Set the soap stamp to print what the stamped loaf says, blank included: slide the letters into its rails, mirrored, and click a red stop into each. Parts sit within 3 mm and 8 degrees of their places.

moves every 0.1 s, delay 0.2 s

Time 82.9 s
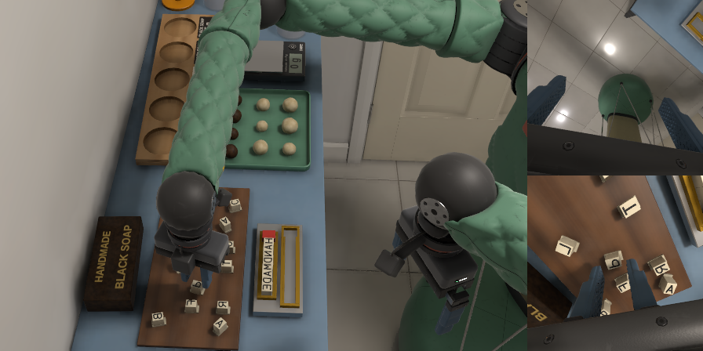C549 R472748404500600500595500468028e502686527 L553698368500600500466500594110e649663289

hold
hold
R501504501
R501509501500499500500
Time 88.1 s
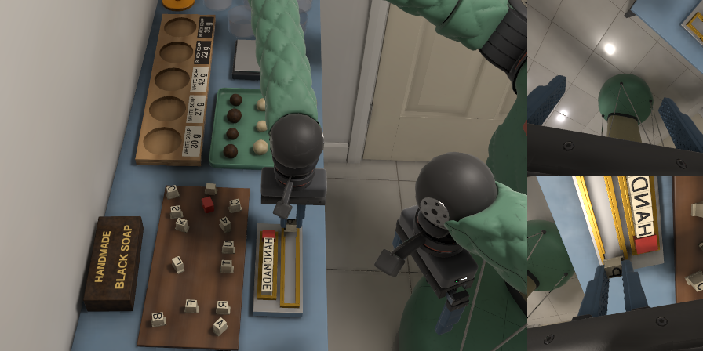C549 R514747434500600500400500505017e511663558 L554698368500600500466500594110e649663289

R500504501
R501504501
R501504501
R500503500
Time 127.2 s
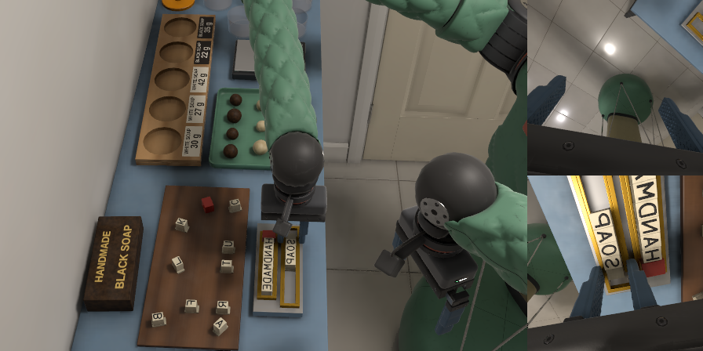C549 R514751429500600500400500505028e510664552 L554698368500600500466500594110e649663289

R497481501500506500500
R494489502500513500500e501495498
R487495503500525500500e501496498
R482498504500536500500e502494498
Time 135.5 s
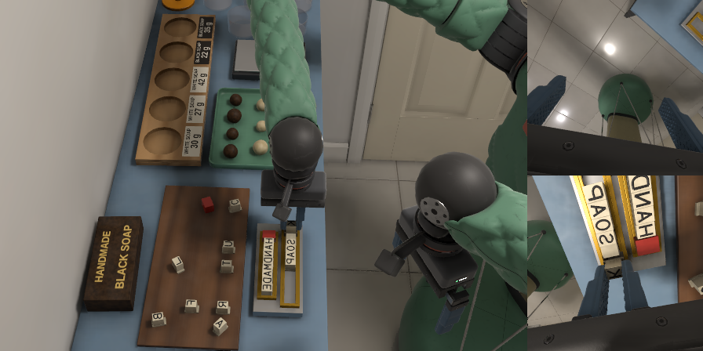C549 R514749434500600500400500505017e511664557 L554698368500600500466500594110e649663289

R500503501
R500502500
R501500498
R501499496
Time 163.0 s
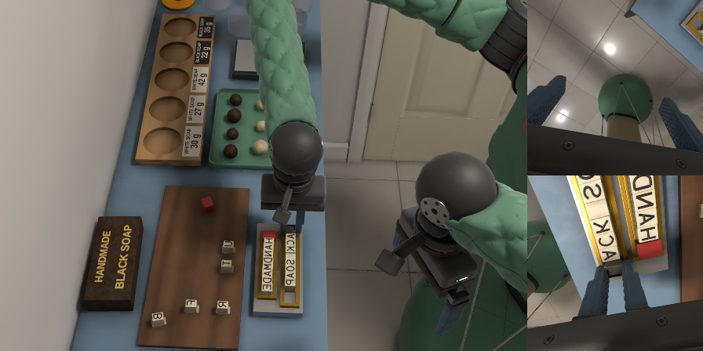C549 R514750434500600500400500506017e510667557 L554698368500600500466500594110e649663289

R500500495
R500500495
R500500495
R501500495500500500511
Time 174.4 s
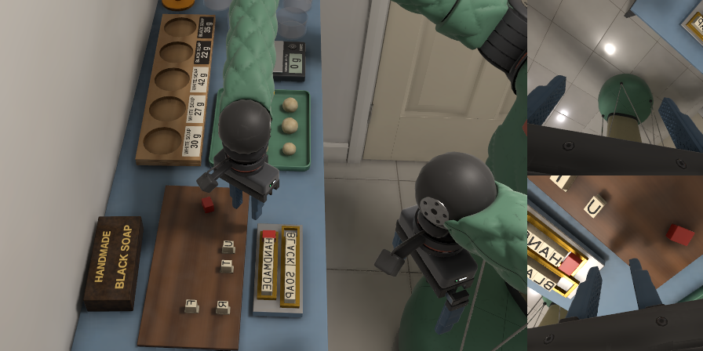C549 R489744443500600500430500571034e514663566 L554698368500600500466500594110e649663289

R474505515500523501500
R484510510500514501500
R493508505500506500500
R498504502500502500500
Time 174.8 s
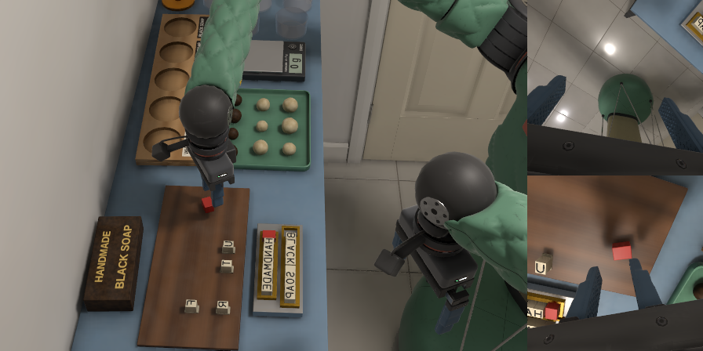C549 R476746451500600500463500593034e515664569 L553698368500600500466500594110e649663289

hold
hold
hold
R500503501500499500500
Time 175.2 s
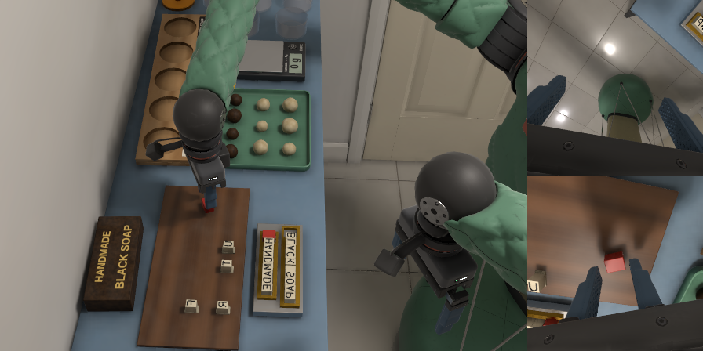C549 R475748452500600500466500594034e514665569 L554698368500600500466500594110e649663289

R500509501
R500511501500499500500
R501509501
R501505501
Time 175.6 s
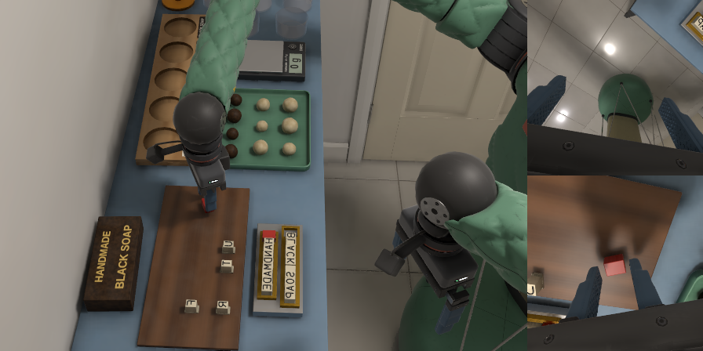C549 R475751452500600500465500594034e514666569 L554698368500600500466500594110e649663289

hold
hold
R501498501500500501466
hold
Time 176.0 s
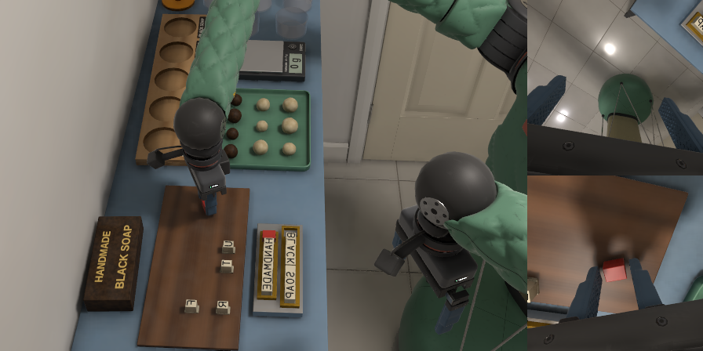C549 R475753452500600500465500594034e513667569 L554698368500600500466500594110e649663289

hold
hold
hold
hold
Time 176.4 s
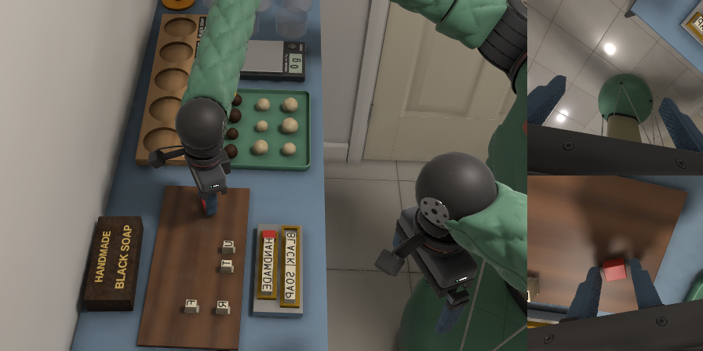C549 R475753451500600500465500594024e513667569 L554698368500600500466500594110e649663289

hold
hold
R501486501
R502474500500499500500
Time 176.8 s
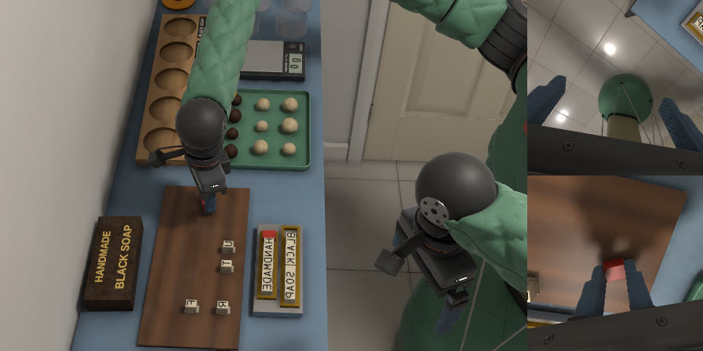C549 R475753451500600500465500594023e513667569 L553698368500600500466500594110e649663289

R506470498500495500500e502490495
R513475496500490500500e501492494
R523482491500482500500e499496492
R532490487500474499500e497500490
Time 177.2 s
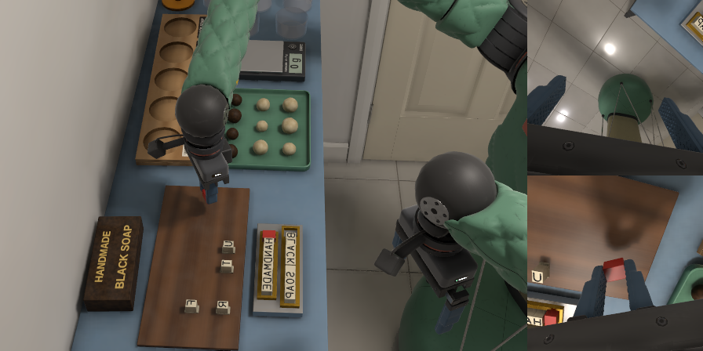C549 R477742450499600500458500591023e515663569 L554698368500600500466500594110e649663289

R539496484500468499500e495502487
R543498483500465500500e494504486
R546499482500463500500e494504484
R545499483500464499500e494504482
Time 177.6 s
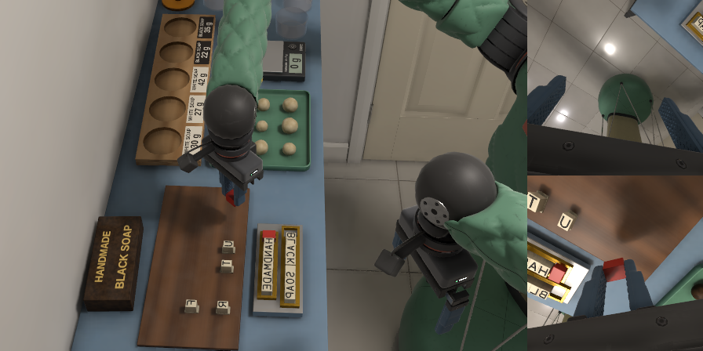C549 R492740443499600500423499563023e514662566 L553698368500600500466500594110e649663289

R542498483500466499500
R538499485500469500500
R528502490499477500500
R517504495499486499500
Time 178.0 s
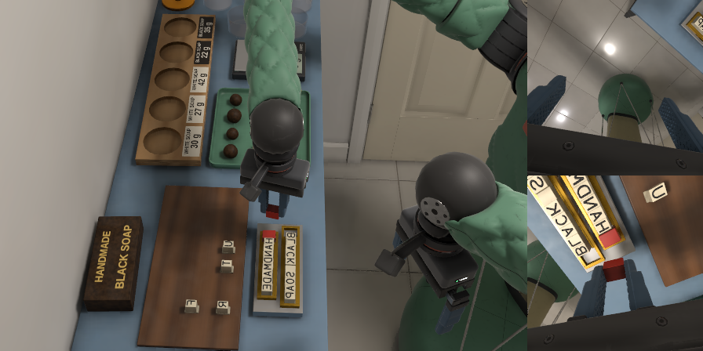C549 R510740435499600501402499518023e513662559 L554698368500600500466500594110e649663289

R508506498500494499500
R503507500500498500500
R501505501
R501502501
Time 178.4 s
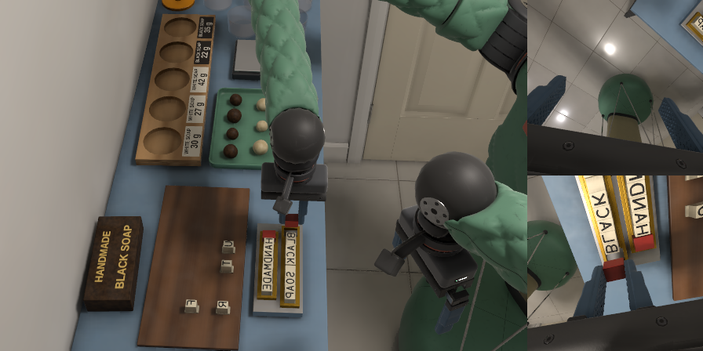C549 R514743433500600500400500505023e511664557 L553698368500600500466500594110e649663289

R501500501
hold
hold
hold
R500500502
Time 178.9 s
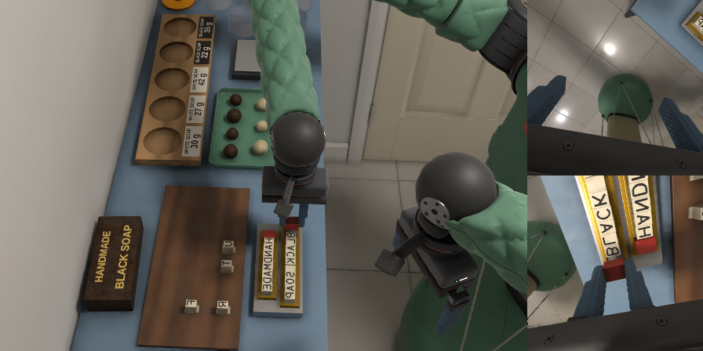C549 R514744433500600500400500505023e511664557 L554698368500600500466500594110e649663289

R500502502
R500504501
R500505501
R500504501e498503496
R501504502e498503496
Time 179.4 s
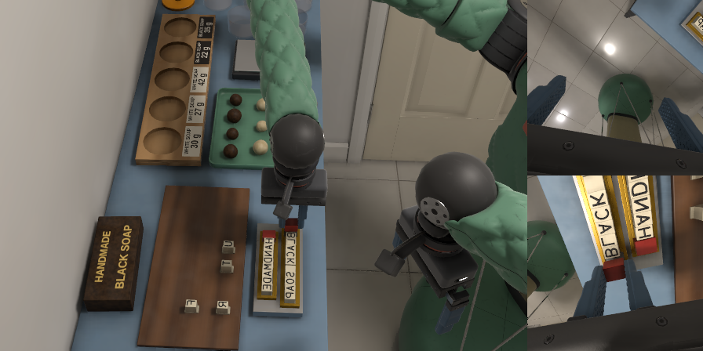C549 R514746433500600500400500505023e511665557 L554698368500600500466500594110e649663289

R501504502e498503496
R501505501e497506496
R500505501
R500505501
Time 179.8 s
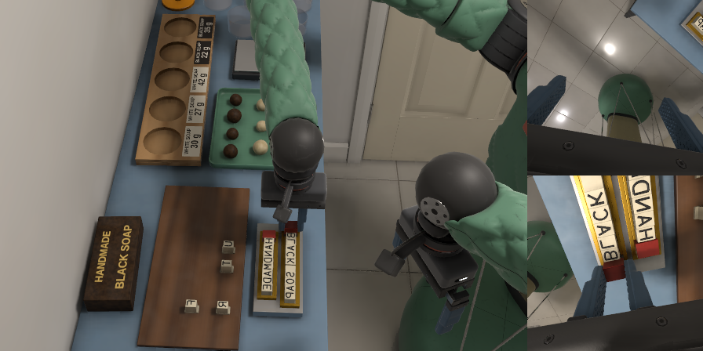C549 R514748433500600500400500505023e511665557 L554698368500600500466500594110e649663289

R500506501
R500499501
hold
hold
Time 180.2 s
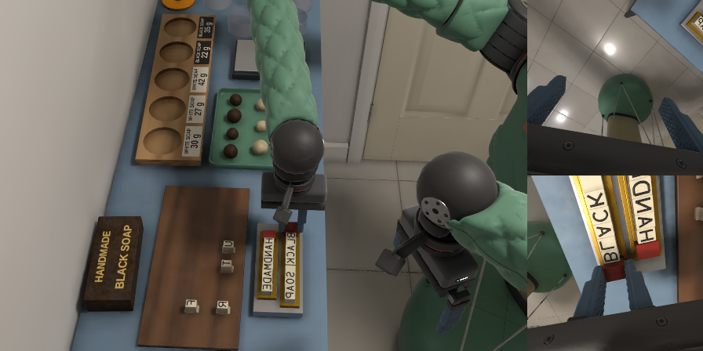C549 R514748433500600500400500505023e510666557 L554698368500600500466500594110e649663289

hold
hold
hold
R501500502
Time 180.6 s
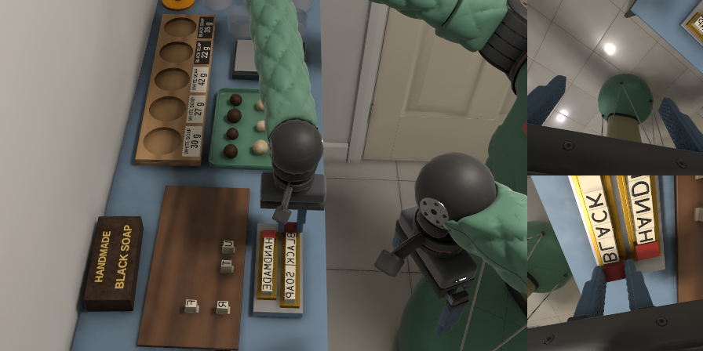C549 R514748433500600500400500505023e510666557 L553698368500600500466500594110e649663289

R501501502
hold
R501502502
hold
hold
hold
R501501502
R502501502
R501501502
hold
R500501502
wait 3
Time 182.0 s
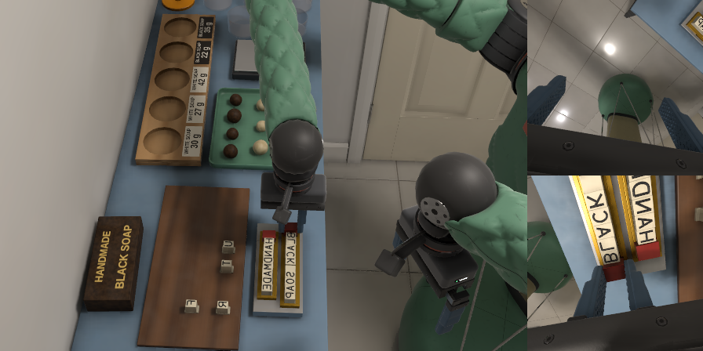C549 R514748433500600500400500505023e510666557 L554698368500600500466500594110e649663289

R499501502
R499502502
R499505503
R499507503
R499508503
hold
R500499501
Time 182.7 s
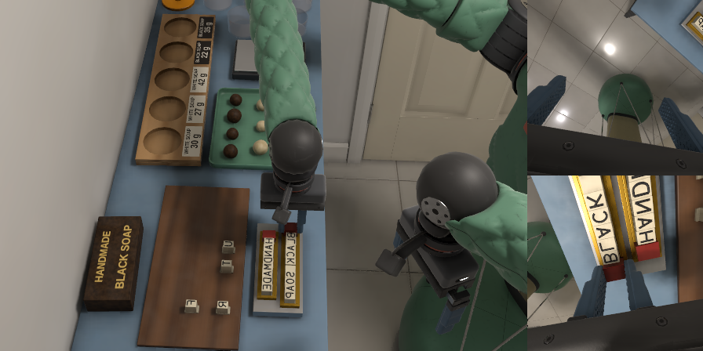C549 R514750433500600500400500505023e510667557 L554698368500600500466500594110e649663289

R500499502
hold
hold
hold
hold
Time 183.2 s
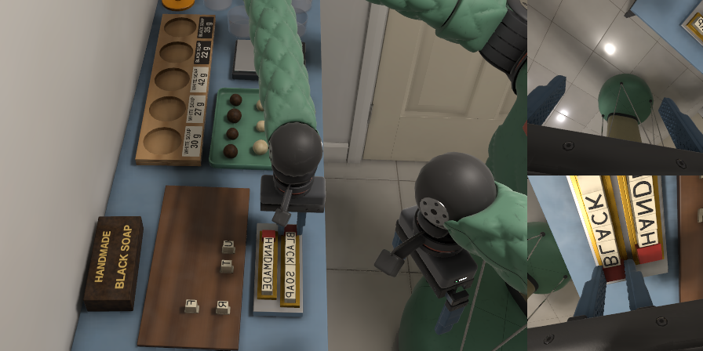C549 R514750433500600499400500505023e510667557 L554698368500600500466500594110e649663289

R499501502501501500500
R499503503
R499505503
R499507502
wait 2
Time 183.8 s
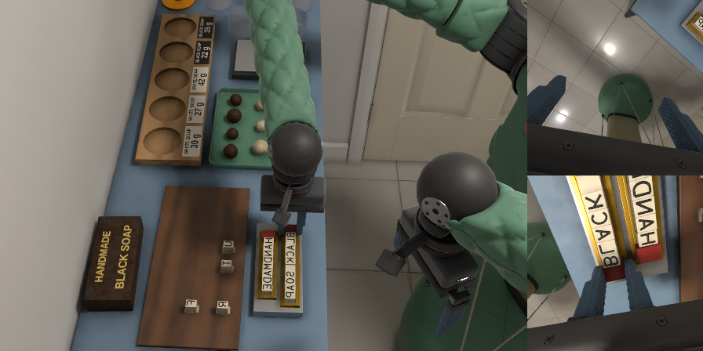C549 R514750433500600500400500505023e510668557 L554698368500600500466500594110e649663289

R499503503
R499500503
R499499503
R499498502
hold
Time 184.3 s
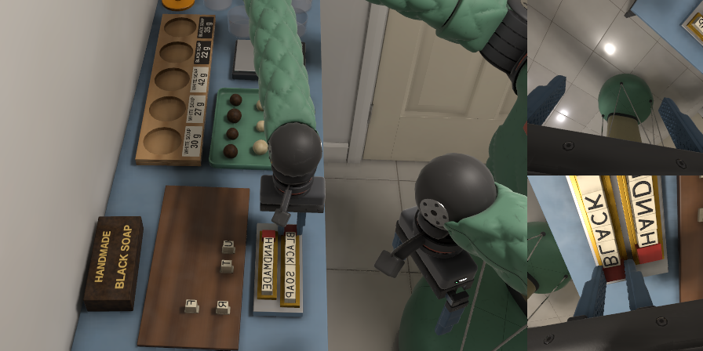C549 R514750433500600500400500505023e510668557 L553698368500600500466500594110e649663289

R500498502
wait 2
R500501502
R500504502
R500507502
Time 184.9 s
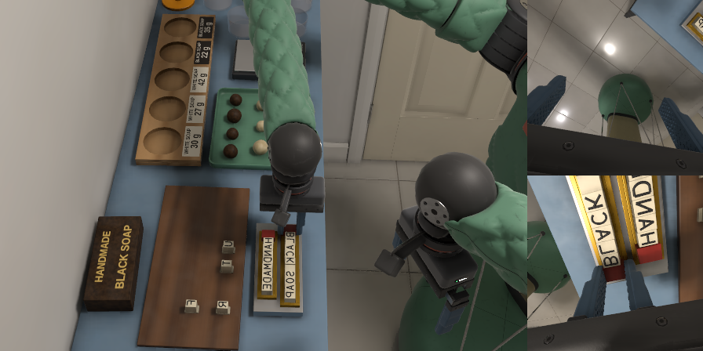C549 R514750433500600500400500505023e510668557 L554698368500600500466500594110e649663289

R500509502
R500510502
R500509502
R500504502
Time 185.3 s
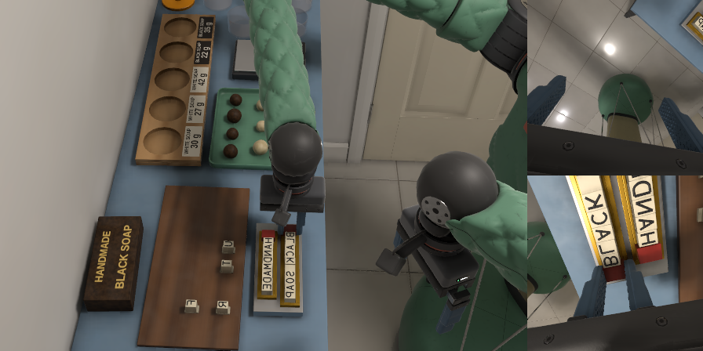C549 R514750433500600500400500505023e510668557 L554698368500600500466500594110e649663289

R500500502
R500498502
hold
hold
hold
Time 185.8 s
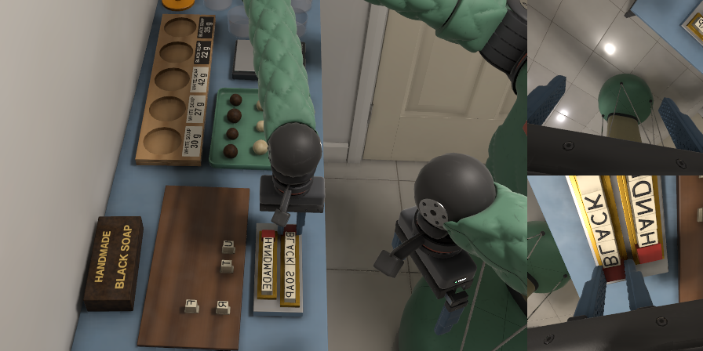C549 R514750433500600500400500505023e510668557 L553698368500600500466500594110e649663289

hold
R500502502
R500505502
R500509502
R500512502
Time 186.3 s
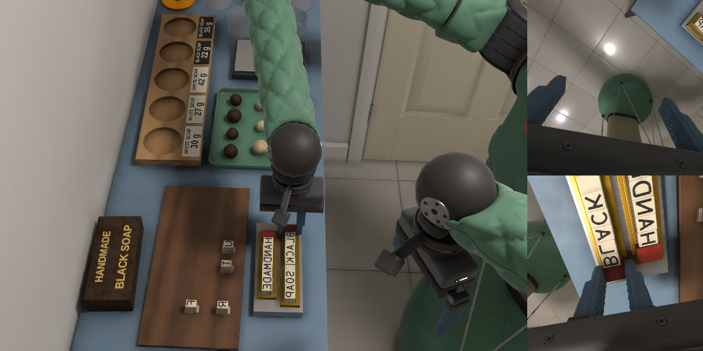C549 R514750433500600500400500505023e510668557 L554698368500600500466500594110e649663289

hold
R500511502
R500505502e499501495
R500500502
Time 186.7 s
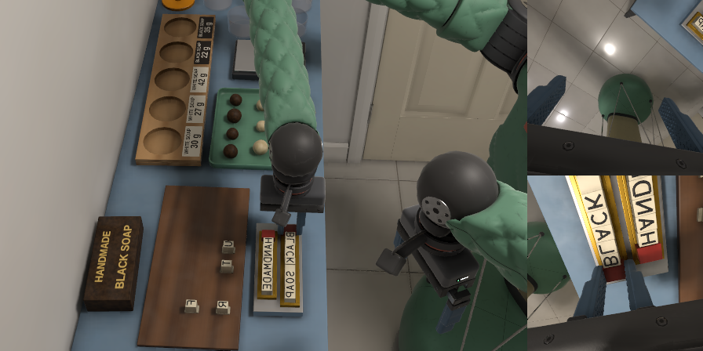C549 R514750433500600500400500505023e510668557 L554698368500600500466500594110e649663289

R500498502
hold
hold
hold
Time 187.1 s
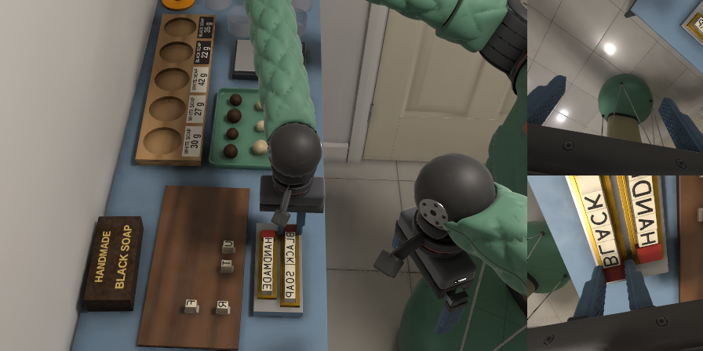C549 R514750433500600500400500505023e510667557 L553698368500600500466500594110e649663289

hold
hold
R500496502
R500495502
R500495502
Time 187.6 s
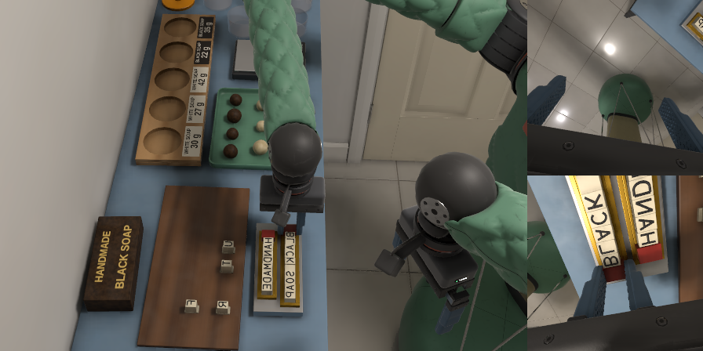C549 R514750434500600500400500505023e510667557 L553698368500600500466500594110e649663289

hold
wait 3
R500495502
R500492502
R500490501
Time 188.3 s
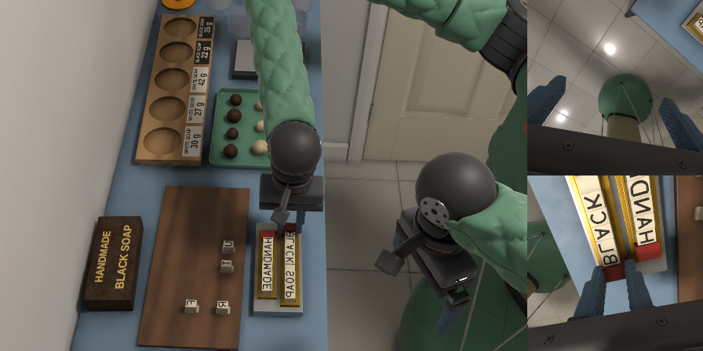C549 R513749434500600500400500506023e510667557 L553698368500600500466500594110e649663289

R501491501
hold
hold
hold
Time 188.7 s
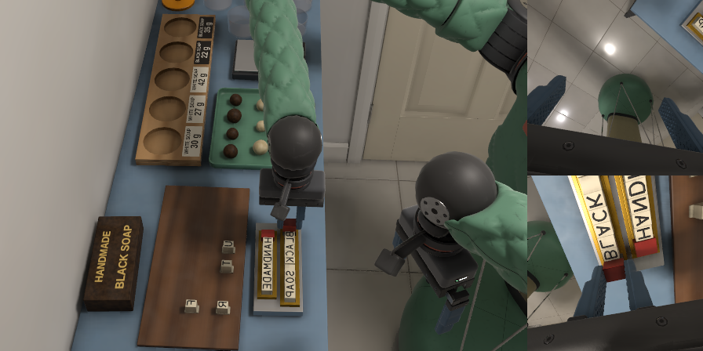C549 R513746434500600500400500506023e511666558 L554698368500600500466500594110e649663289

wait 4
R501500500
R501503500500498500500
R501505501
R500505502
R500504502
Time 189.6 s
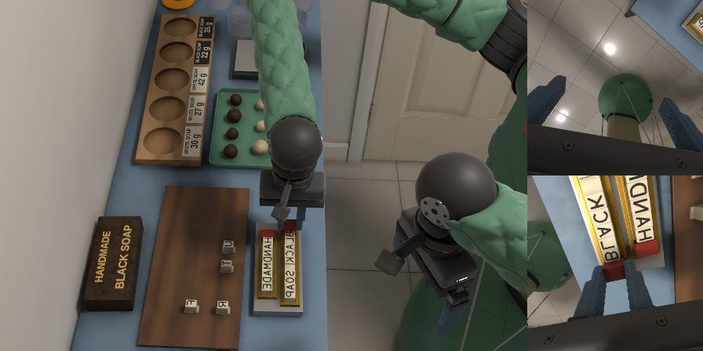C549 R514747433500600501400500504023e510666557 L554698368500600500466500594110e649663289

R501504501
R501504501
R501502501
hold
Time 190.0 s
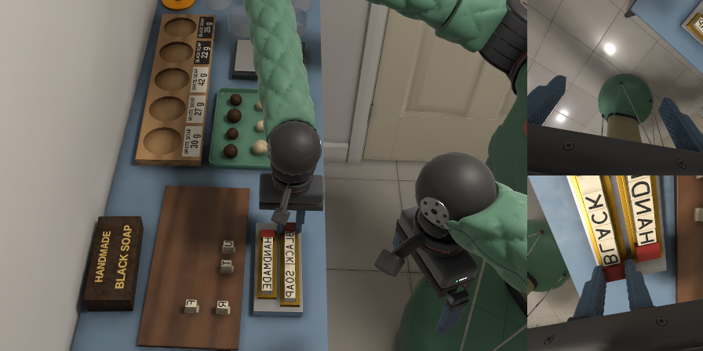C549 R514750434500600501400500504023e510668557 L554698368500600500466500594110e649663289

hold
R500503501
R500505501
R500507501
R500509501
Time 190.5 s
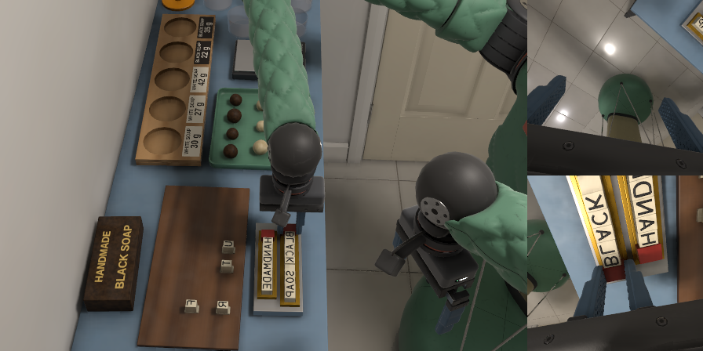C549 R514750434500600500400500504023e510668557 L554698368500600500466500594110e649663289

R501509501
R501508501
R501504501
R501501501
R501499501
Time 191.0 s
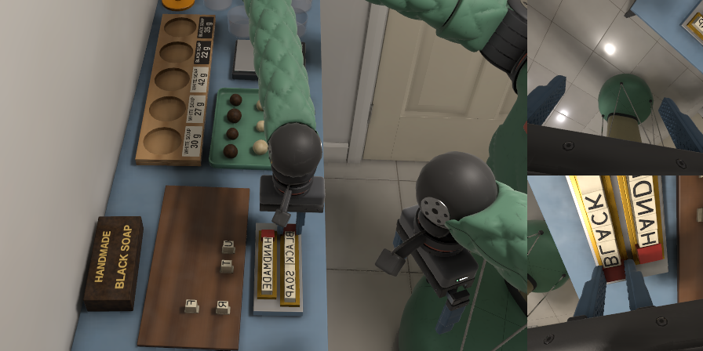C549 R514750434500600500400500504023e510668557 L554698368500600500466500594110e649663289

hold
hold
R501499501500500500510
R501499501500500500508
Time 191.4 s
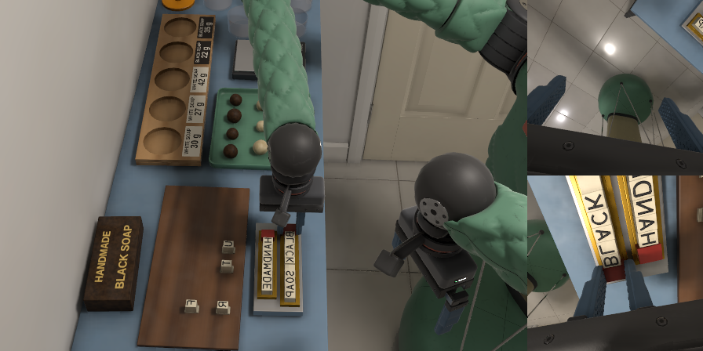C549 R514750434500600500400500504023e510668557 L553698368500600500466500594110e649663289

hold
hold
hold
hold
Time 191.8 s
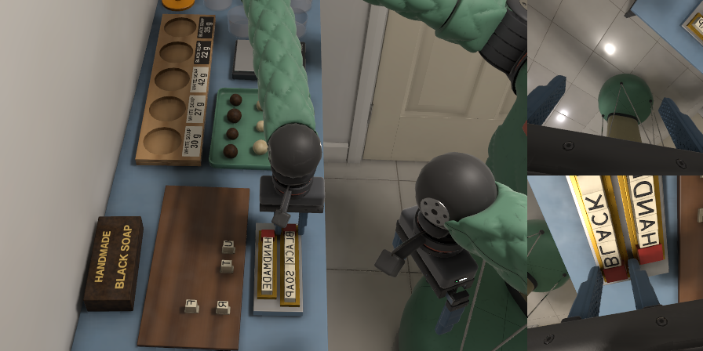C549 R514750434500600501400500504031e510668557 L554698368500600500466500594110e649663289

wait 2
R500487501e501495497
R500476500e503490498
R500477497e502491495
R499483492500500500540e499497489
R497480484500500500540e498495481
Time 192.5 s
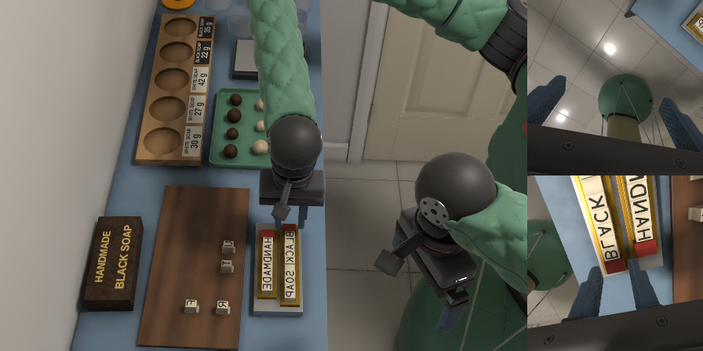C549 R513744433500600500400500504031e511664557 L554698368500600500466500594110e649663289

R496474476500500500540
R495467470500500500540
R495463468500500500540
R495461467500500500539
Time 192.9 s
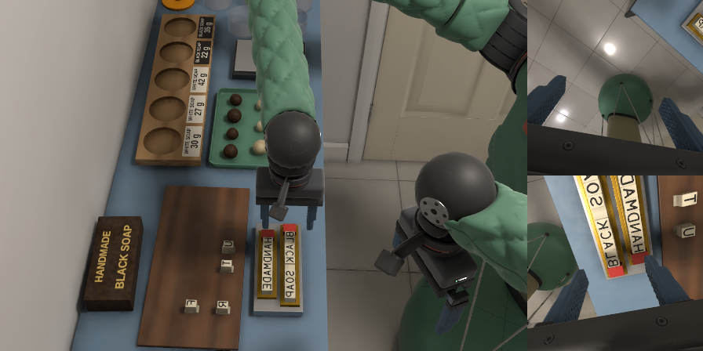C549 R511734423500600501400500504071e511660548 L553698368500600500466500594110e649663289

R495463468e503487465
R495465469e504487466
R496469473
R497477481
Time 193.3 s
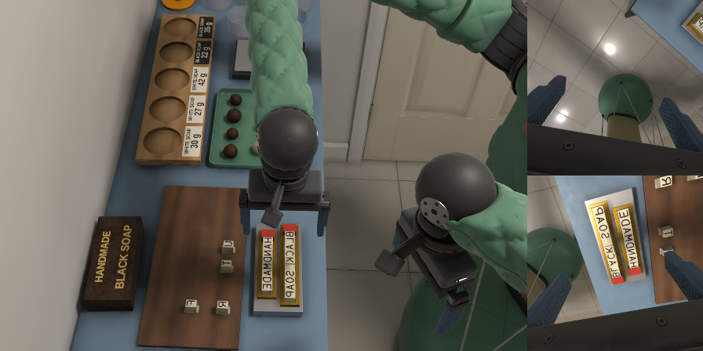C549 R508718409501600501400501504110e513653535 L554698368500600500466500594110e649663289

R498484489
R499492496
hold
hold
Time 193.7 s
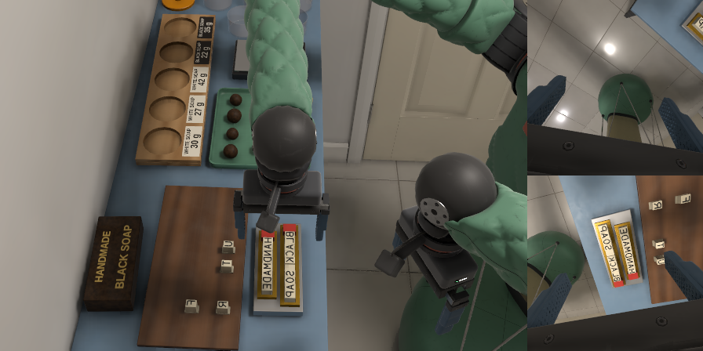C549 R507711403501600501400500504110e513650529 L553698368500600500466500594110e649663289

hold
R501498501
hold
hold
